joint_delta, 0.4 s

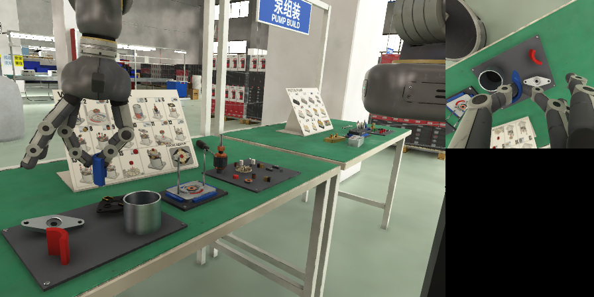R joints -36 45 -12 93 3 45 -38, 604 286 170, 6 5 -100, 73 68 8, 4, tips 0 -15 176, 30 98 175, 0 12 178, -30 94 176. Torso joints 879. Base. Camera 184 688 328, 37 -90 -24, -92 -39 5

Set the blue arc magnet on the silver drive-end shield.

R512440434562525531562496t500514493i500501500m500479490r500501500 B500500500
